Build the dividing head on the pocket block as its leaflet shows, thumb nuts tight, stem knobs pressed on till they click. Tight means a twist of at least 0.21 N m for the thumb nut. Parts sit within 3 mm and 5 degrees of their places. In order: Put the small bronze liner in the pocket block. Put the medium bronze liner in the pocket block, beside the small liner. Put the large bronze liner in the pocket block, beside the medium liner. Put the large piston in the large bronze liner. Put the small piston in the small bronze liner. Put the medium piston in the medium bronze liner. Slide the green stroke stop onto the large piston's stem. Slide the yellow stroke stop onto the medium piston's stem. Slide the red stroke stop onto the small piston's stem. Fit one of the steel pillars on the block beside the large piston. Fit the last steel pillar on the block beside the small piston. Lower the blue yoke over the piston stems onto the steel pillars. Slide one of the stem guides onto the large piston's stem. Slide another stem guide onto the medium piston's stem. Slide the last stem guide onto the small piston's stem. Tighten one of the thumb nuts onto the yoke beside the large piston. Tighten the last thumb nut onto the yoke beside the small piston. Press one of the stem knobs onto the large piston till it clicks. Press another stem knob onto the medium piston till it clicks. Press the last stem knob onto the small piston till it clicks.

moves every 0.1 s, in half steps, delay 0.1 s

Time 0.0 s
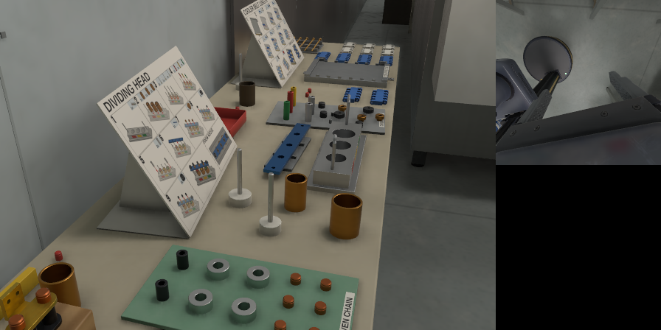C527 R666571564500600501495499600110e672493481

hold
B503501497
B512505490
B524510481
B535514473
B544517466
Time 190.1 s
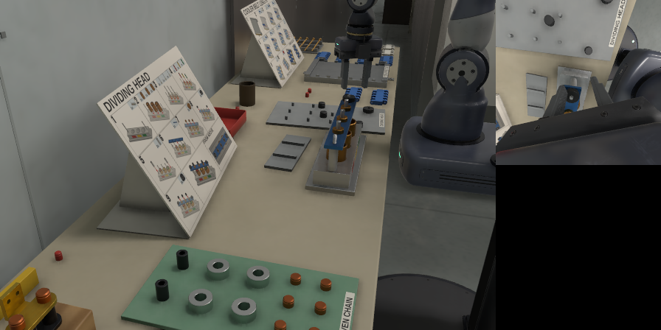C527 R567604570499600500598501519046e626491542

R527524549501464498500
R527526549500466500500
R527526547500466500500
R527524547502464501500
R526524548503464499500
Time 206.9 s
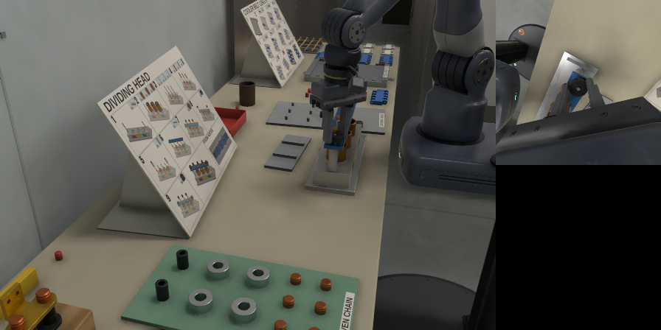C527 R541608494499600500407499463031e599496527

R502498501500608500500
R502498501500608500500
R502498501499608502500
R502498501499608502500
R502498501499610502500
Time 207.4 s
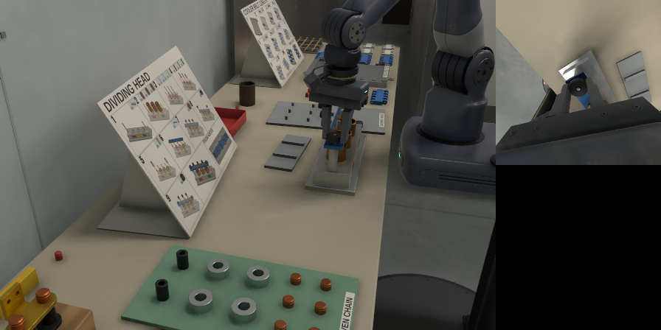C527 R541608494499600500422499562031e599496527

R502498501500608500500
R502498501500608500500
R502498501499608502500
R502498501499608502500
R502498501500610500500
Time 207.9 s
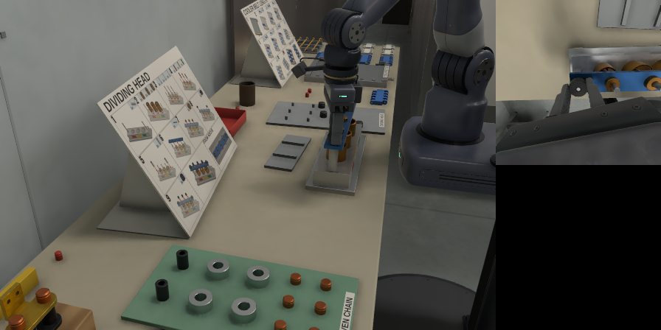C527 R541609495499600500513500599031e599496527

R503498499500608500500
R503498499499608502500
R503498499499608502500
R503498499498608499500
R502498501497610501500
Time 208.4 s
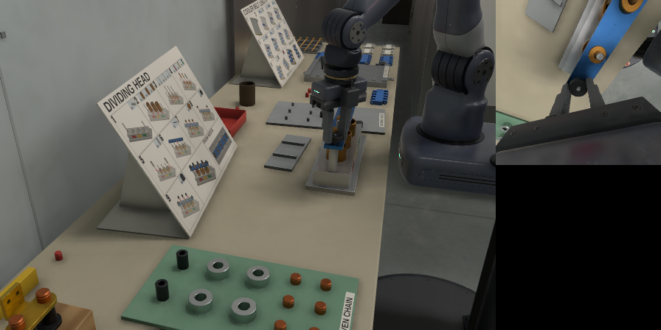C527 R541609495499600501592501538031e599496527

R502498501499610502500
R502498501500610500500
R502498501500608500500
R502496501499584502500
R500496500499538502500
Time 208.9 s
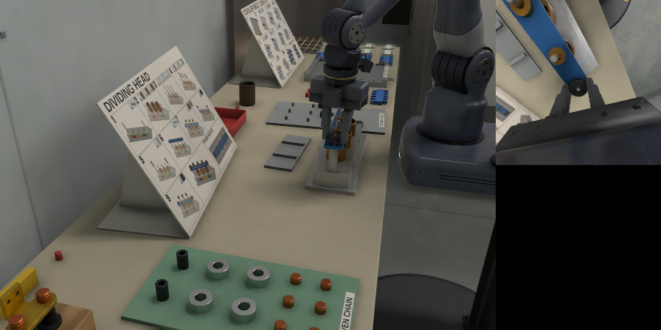C527 R541609495499600500579501439031e599496527

hold
hold
R502496501500500500510
R502496501500500500507
R502498501
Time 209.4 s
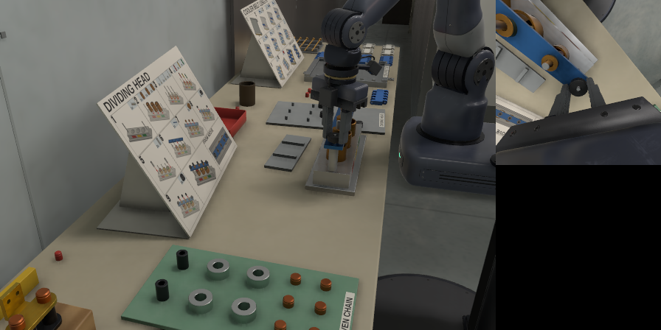C527 R541608494499600500567500426037e599496527

hold
R502500501500492500500
R502500501500452500500
R501500503500412500500
R501500503500394500500
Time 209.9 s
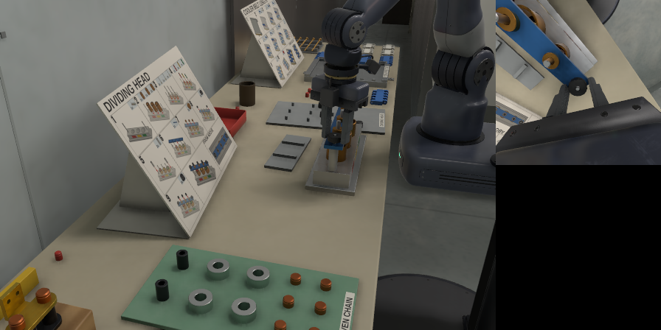C527 R541608494499600500578501437038e599496527

R501498503500394500500
R502498501500392500500
R502498501500390500500
R502500501500390500500
R501500503500390500500
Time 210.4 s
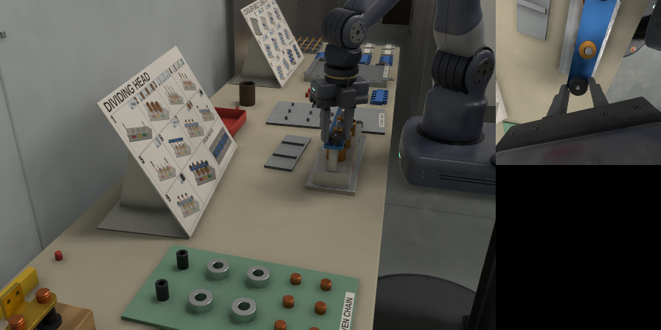C527 R541608494499600500594501534038e600496527

R501498503500392500500
R501498503500390500500
R502500501500392500500
R502500501501392498500
R502498501501390498500
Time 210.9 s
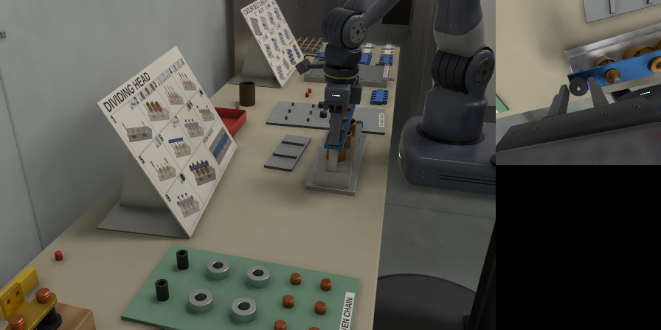C527 R541608494499600500518501598038e600496527

R502498501500392500500
R501498503500392500500
R501500503500390500500
R501500503500392500500
R502498501500392500500
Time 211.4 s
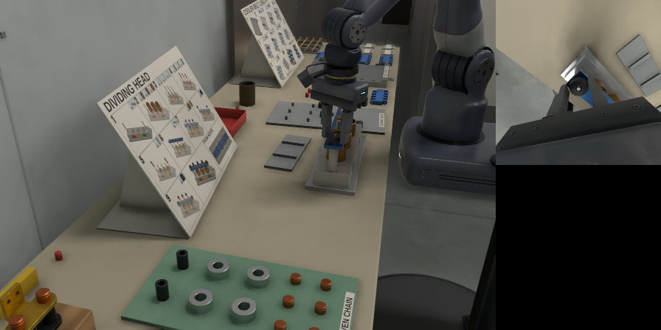C527 R541608494499600500424499565038e599496527

R502498501500392500500
R502500501500392500500
R501500503500392500500
R501498503500390500500
R502498501500390500500
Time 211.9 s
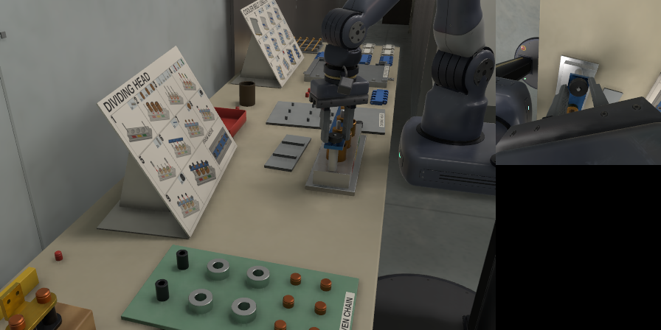C527 R541608494499600500405499468038e599496527

R502498501500392500500
R502500501500392500500
R501500503500390500500
R501498503500390500500
R501498503500398500484
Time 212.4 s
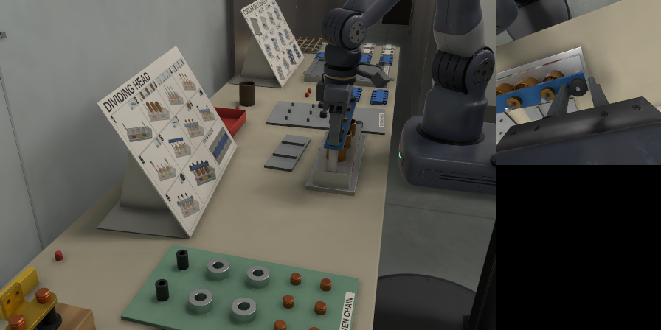C527 R541608494499600500481500402038e599496527

R502500501500438500500
R502502501500488500500
R502502501499544502500
R502502501499588502500
R502502501500608500500
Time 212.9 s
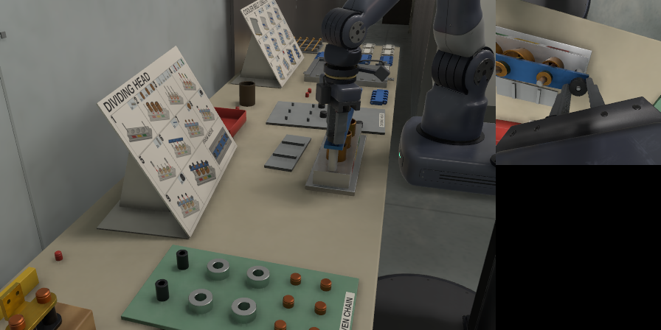C527 R541608495499600500515500401031e599496527

R502502501498610499500
R502502501498610499500
R502502501500610500500
R502502501500614500500
R502500501499614502500
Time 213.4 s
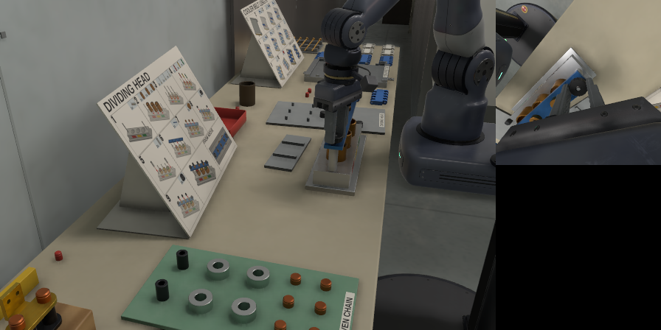C527 R541608494499600500424499435031e599496527

R502500501499610502500
R502500501500610500500
R502500501500608500500
R502500501499610502500
R502500501499608502500
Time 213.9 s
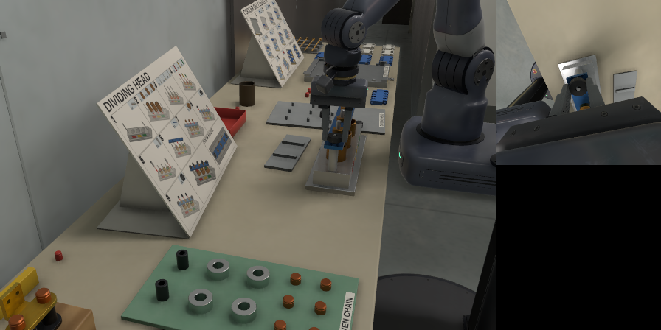C527 R541608494499600500406499534031e599496527

R502500501500608500500
R502500501500610500500
R502500501499608502500
R502500501499608502500
R502500501500610500500
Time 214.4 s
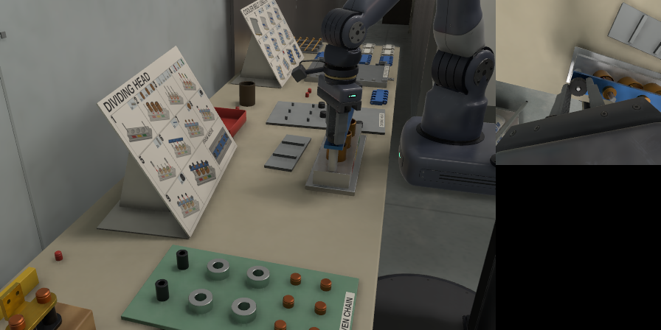C527 R541609494499600500482500598031e599496527

R502500501498608499500
R502500501497610501500
R502500501499610502500
R502500501499608502500
R502500501499608502500
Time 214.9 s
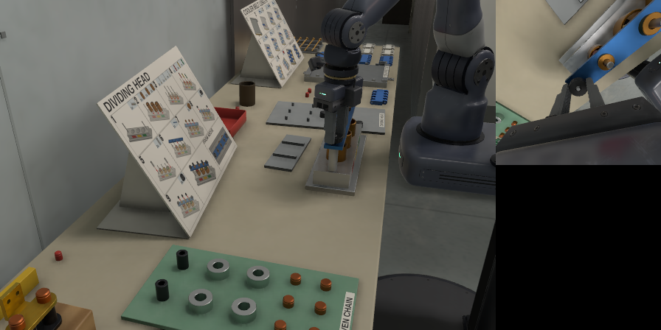C527 R541609495499600500576501565030e599496527

R502500501499610502500
R502500501499610502500
R502500501499610502500
R502500501499610502500
R502500501500602500500
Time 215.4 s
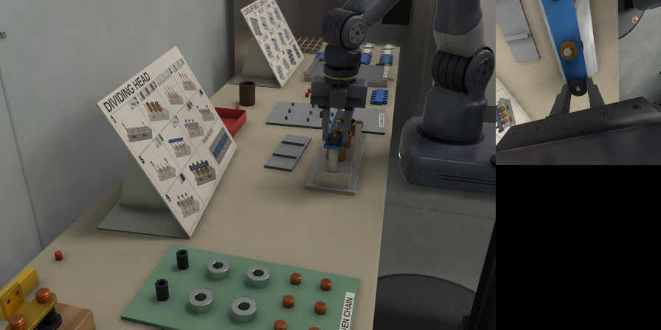C527 R541609495499600500595501468030e599496527

R502498501500562500500
R502498501500522500500
hold
hold
R502498501500500500510
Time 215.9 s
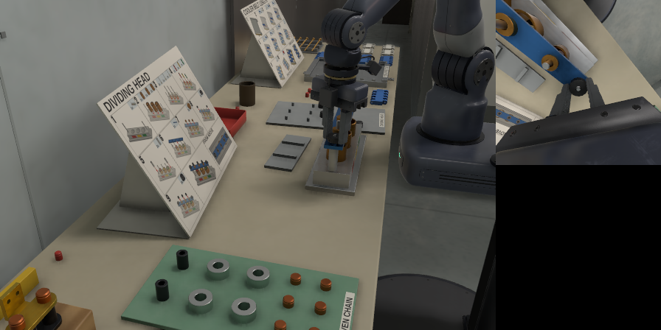C527 R541609495499600500568501427030e599496527

R502498501500500500508
hold
hold
R502500501500474500500
R502500501500430500500
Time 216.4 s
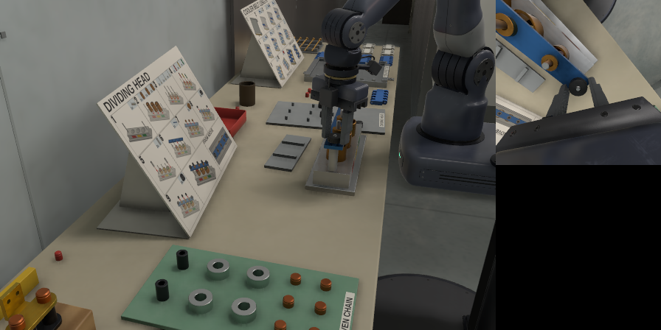C527 R541609494499600500568501427038e599496527

R501500503500402500500
R501498503500392500500
R501498503500390500500
R502500501500392500500
R502500501500392500500
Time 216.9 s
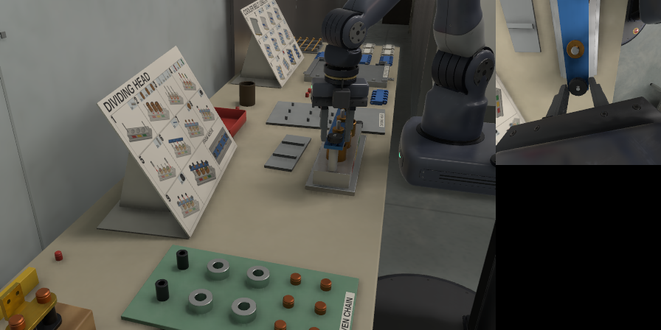C527 R541609494499600500600501505038e599496527

R502498501500392500500
R501498503500394500500
R501500503500390500500
R502500501501390498500
R502498501501390498500
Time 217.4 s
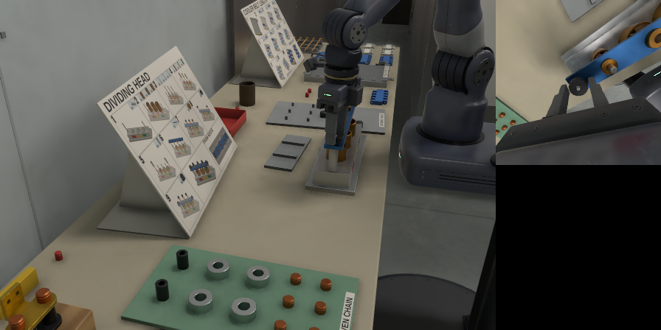C527 R541609494499600500547501588038e599496527

R501498503500392500500
R501500503500392500500
R502500501500392500500
R502498501500392500500
R502498501500392500500
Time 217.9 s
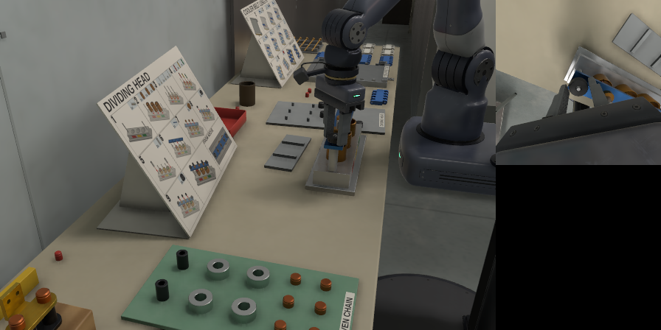C527 R541609494499600500447499585038e599496527

R501500503500394500500
R501500503500392500500
R502498501500392500500
R502498501500390500500
R502498501500390500500
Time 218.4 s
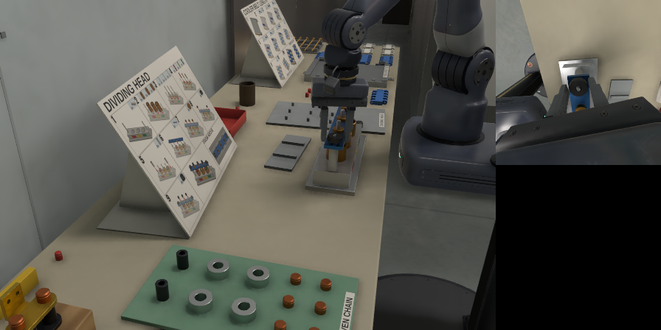C527 R541609494499600500400499498038e599496527

R501500503500392500500
R501500503500390500500
R502498501502392501500
R502498501502394501500
R502500501500392500500
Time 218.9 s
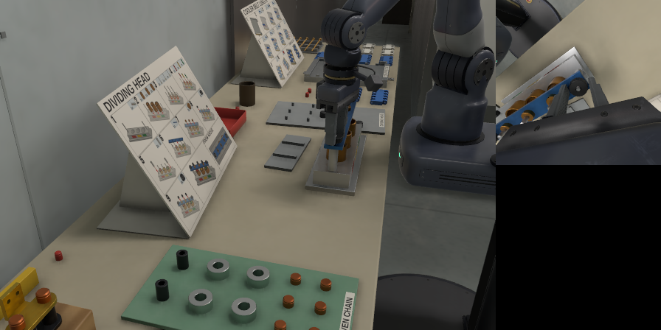C527 R541609494499600500452500412038e599496527

R501500503498390499500
R501500503500416500484
R501500503500460500500
R502500501500516500500
R502500501500568500500
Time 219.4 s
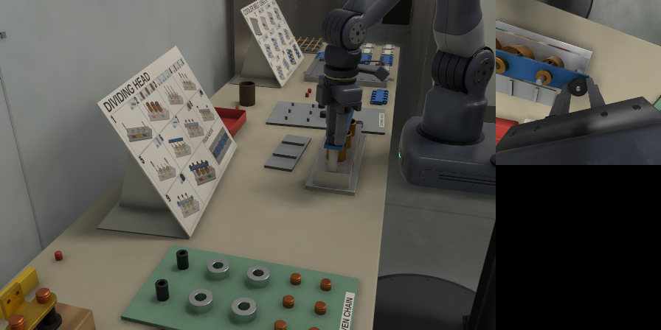C527 R541609495499600500529500404031e599496527

R502500501499600502500
R502500501499608502500
R502500501500608500490
R502500501498610499500
R502500501498608499500
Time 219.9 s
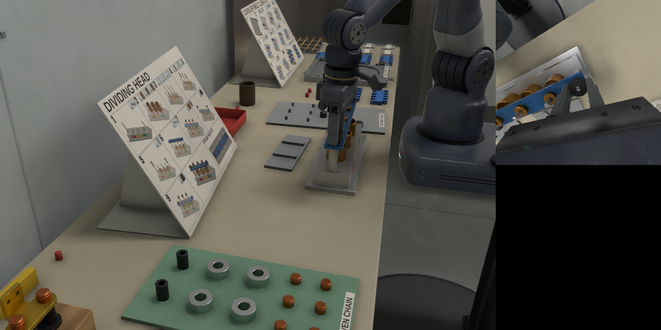C527 R541609494499600500446499416030e599496527

R502500501500610500500
R502500501500608500500
R502500501499610502500
R502500501499608502500
R502500501499610502500
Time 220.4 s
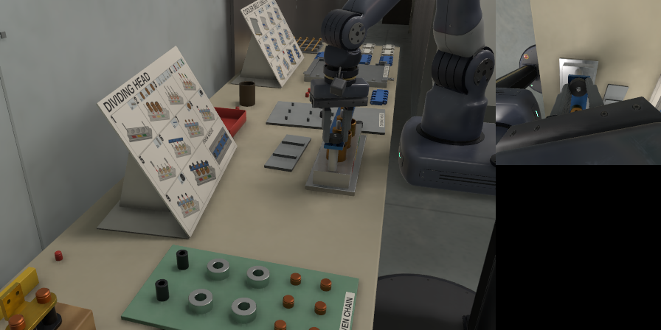C527 R541609494499600500400499504029e599496527

R502498501499608502500
R502498501499610502500
R502498501499608502500
R502498501499606502500
R502498501499608502500
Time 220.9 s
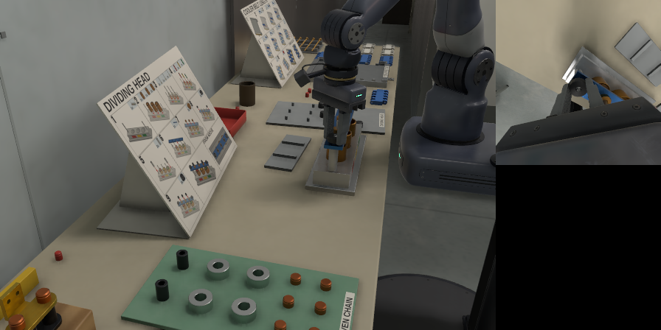C527 R541609494499600500453500588029e599497527

R502498501499610502500
R503498499500608500500
R503498499500608500500
R503498499499608502500
R503498499499610502500
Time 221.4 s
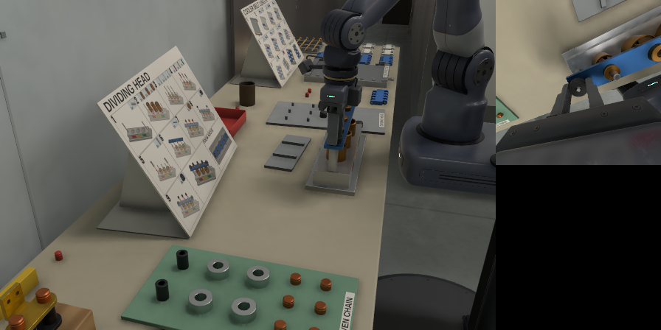C527 R541609495499600500552500586029e599497527

R503498499500608500500
R503498499500610500500
R503498499499608502500
R503498499499610502500
R501498498499608502500
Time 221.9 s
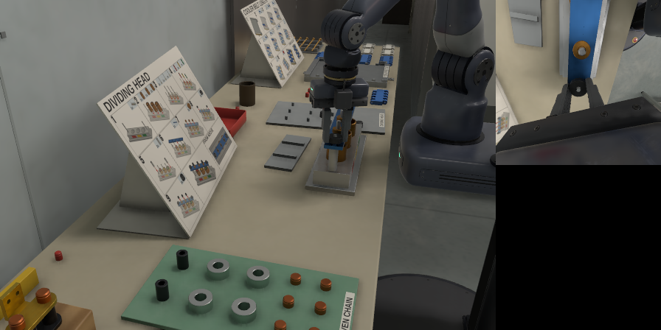C527 R541609495499600500600501498029e599496527

R501498498499610502500
R501498498499584502500
R500498500499540502500
hold
hold
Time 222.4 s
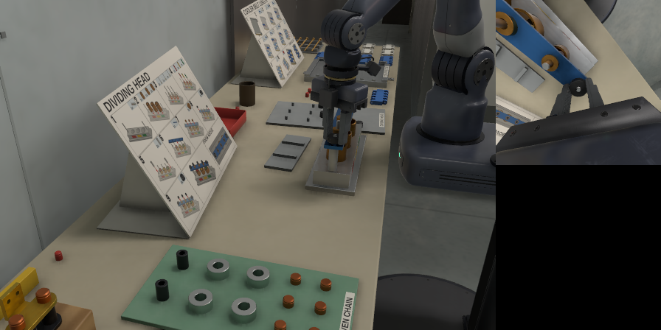C527 R541609495499600500568500427029e599496527

R500498500499500502510
R500498500499500502509
hold
R502498501500498500500
R502498501500492500500
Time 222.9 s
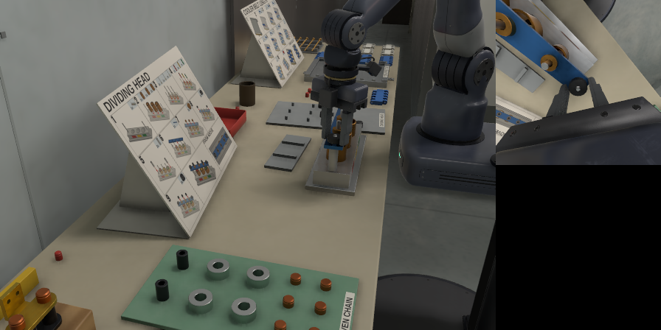C527 R541609494499600500568500426038e599496527

R502500501500454500500
R501500503500412500500
R501498503500394500500
R501498503500390500500
R502498501500390500500
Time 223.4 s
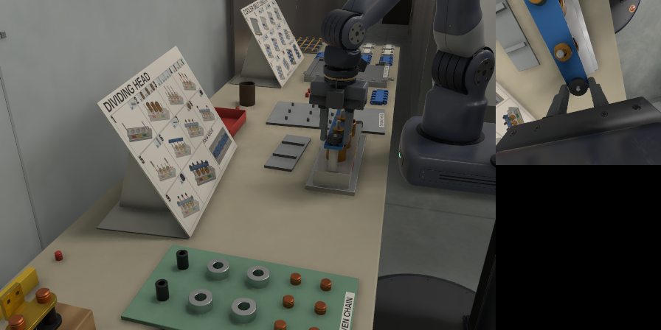C527 R541609494499600500596501473038e599496527

R502500501500390500500
R502500501500390500500
R501500503500394500500
R501498503500390500500
R502498501500390500500
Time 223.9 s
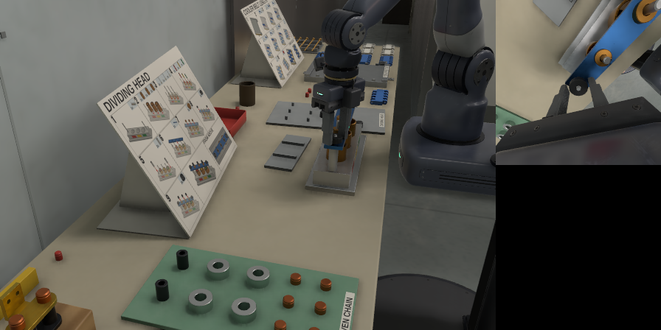C527 R541609494499600500572501570038e599496527

R502498501500392500500
R502500501500392500500
R501500503500392500500
R501500503500392500500
R501498503500392500500
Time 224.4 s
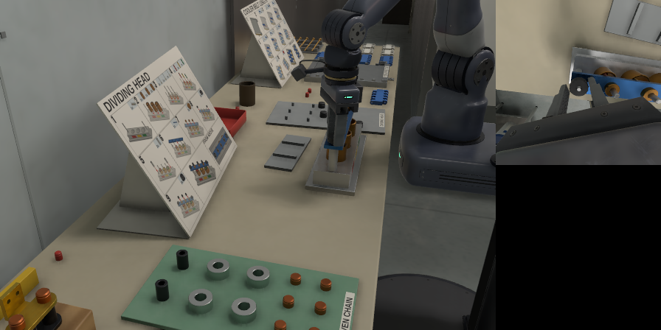C527 R541609494499600500476500597038e599496527

R502498501500394500500
R502498501500390500500
R502500501502390501500
R501500503502392501500
R502498501500394500500
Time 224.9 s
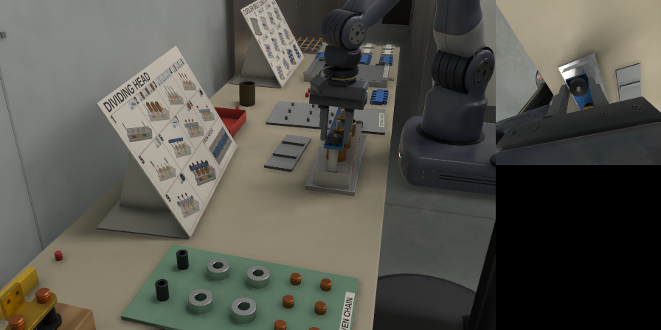C527 R541609494499600500404499527038e599496527

R501498503500390500500
R501498503500390500500
R502500501500392500500
R502500501500390500500
R502500501500390500500
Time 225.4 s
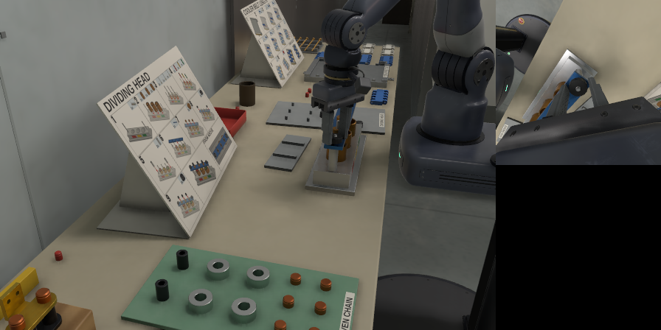C527 R541609494499600500427499432038e599496527

R501498503500392500500
R501498503500392500500
R502498501500400500484
R502500501500440500500
R502500501500486500500
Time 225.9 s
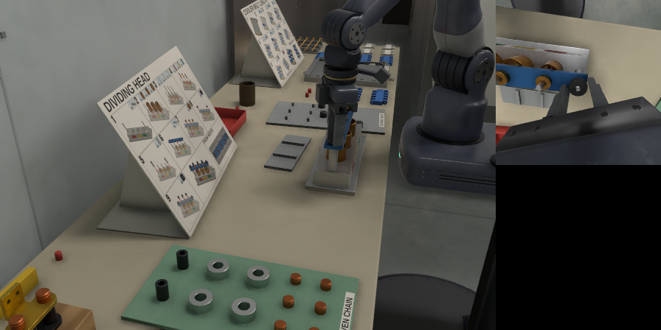C527 R541609494499600500520500402033e599496527

R502502501500540500500
R502502501499582502500
R502502501499600502500
R502502501500606500500
R502500501500606500500
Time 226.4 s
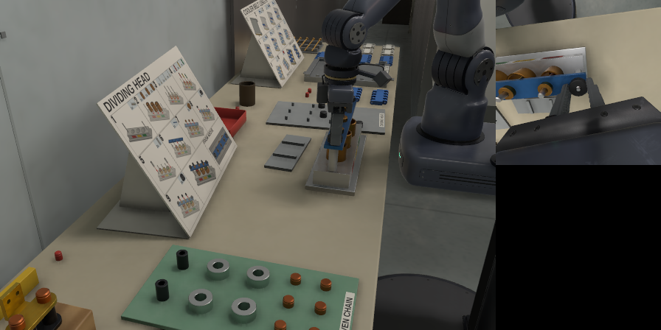C527 R541609494499600500479500402031e599496527

R502500501500604500500
R502500501498604499500
R502500501498604499500
R502500501500604500500
R502500501500602500500
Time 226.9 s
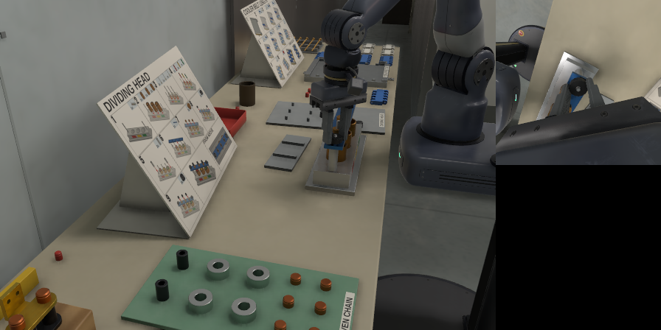C527 R541609494499600500407499465031e599496527

R502500501499602502500
R502500501499602502500
R502500501500604500500
R502500501500604500500
R502500501499600502500
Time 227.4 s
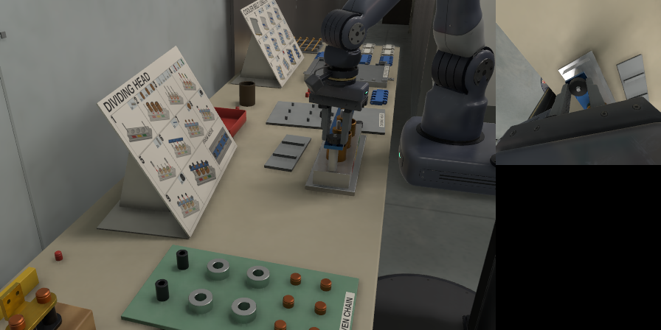C527 R541609494499600500419499558031e599497527

R502500501499604502500
R502500501500602500500
R502500501500604500500
R502500501500604500500
R502500501500602500500
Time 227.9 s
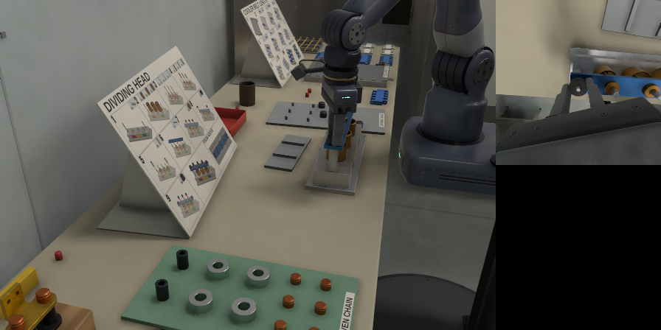C527 R541609494499600500503500600031e599497527

R502500501499602502500
R502500501499596502500
R502500501500560500500
R502498501500522500500
hold
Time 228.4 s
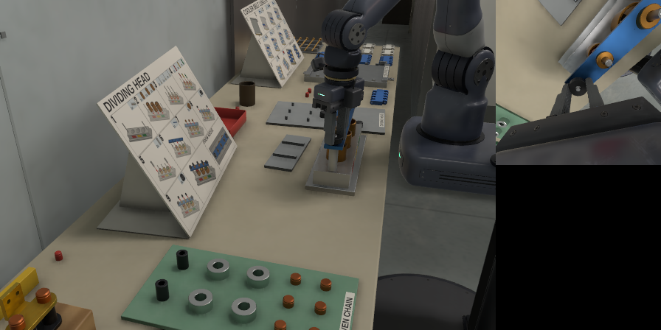C527 R541609494499600500575501566029e599497527

hold
R502500501500502500510
hold
hold
R501498503
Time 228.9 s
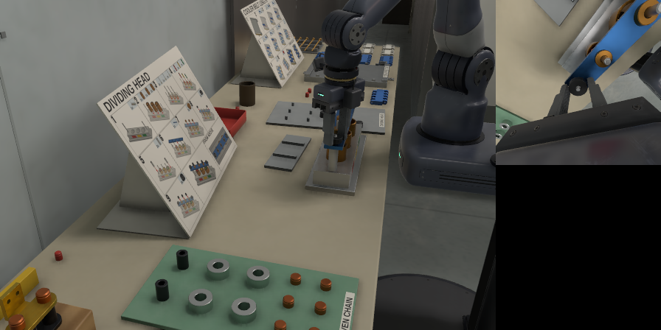C527 R542609494499600500577500564039e599497527

R501494503
R501478503
R501460506
R502442518499498502500
R504436537500496500500
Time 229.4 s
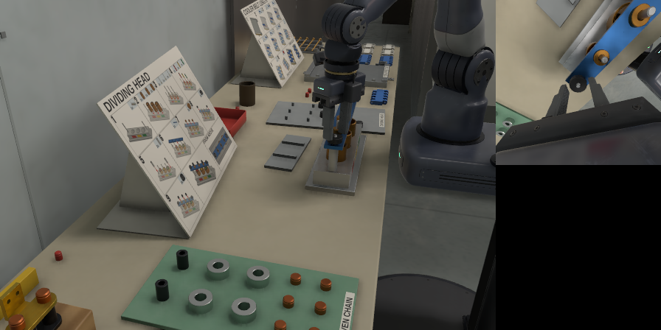C527 R541605495499600500577500564039e601496529

R509456566500494500500
R510488590498492499500
R512506601498490499500
R512514601500490500497
R512518604503490499500
